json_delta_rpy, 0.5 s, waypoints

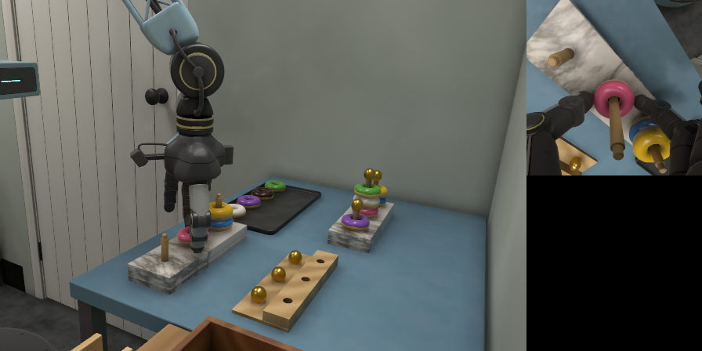R 699 0 55, -3 3 -100, -57 82 4, 51, tips 0 -38 176, 30 109 169, 0 35 178, -30 110 169. Camera 1001 -639 367, -26 92 -28, 96 28 5

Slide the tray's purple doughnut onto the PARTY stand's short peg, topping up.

{"arm": {"position": {"x": 0.5, "y": 0.0, "z": 39.6}, "grip": 0.42, "thumb": {"thumb_x": 0.0, "thumb_y": -6.0, "thumb_z": 0.0}, "index": {"index_x": 0.0, "index_y": 14.8, "index_z": -11.0}, "middle": {"middle_x": 0.0, "middle_y": 6.3, "middle_z": 0.0}, "ring": {"ring_x": 0.0, "ring_y": 13.7, "ring_z": -10.8}}}
